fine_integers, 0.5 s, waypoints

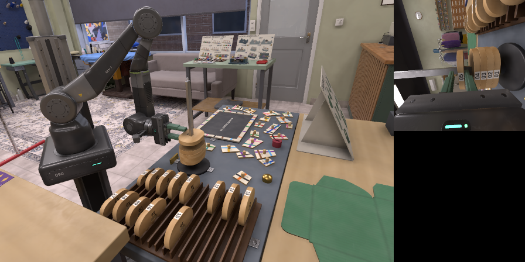R 347 360 121, 82 57 0, 0 0 -100, 24. Base. Camera 998 94 464, -81 40 -43, 46 89 -5
34673,35978,12122,-14395,7498,-7519,2432,0,0,0

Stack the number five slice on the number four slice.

34112,35642,11786,-14386,7494,-7528,2408,-11,-11,-4
